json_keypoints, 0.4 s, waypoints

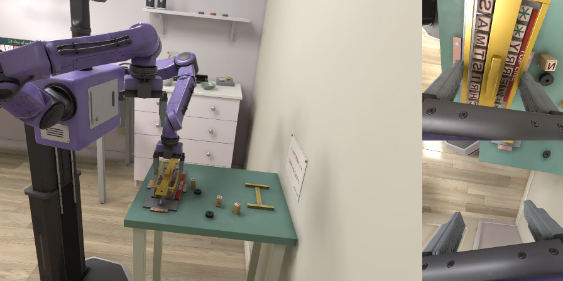R 392 -249 372, 0 0 -100, 87 48 0, 94. L 376 36 71, 0 0 -100, 98 17 0, 87. Base. Camera 730 -1012 666, -17 91 -38, 97 22 10
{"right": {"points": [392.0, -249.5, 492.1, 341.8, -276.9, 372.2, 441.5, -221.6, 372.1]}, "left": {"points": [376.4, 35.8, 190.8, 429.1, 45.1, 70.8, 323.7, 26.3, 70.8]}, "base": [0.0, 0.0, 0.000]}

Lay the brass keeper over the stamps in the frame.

{"right": {"points": [391.5, -249.8, 492.3, 341.4, -277.2, 372.3, 441.1, -221.9, 372.2]}, "left": {"points": [375.8, 36.6, 178.1, 423.1, 44.9, 58.1, 328.6, 28.1, 58.1]}}
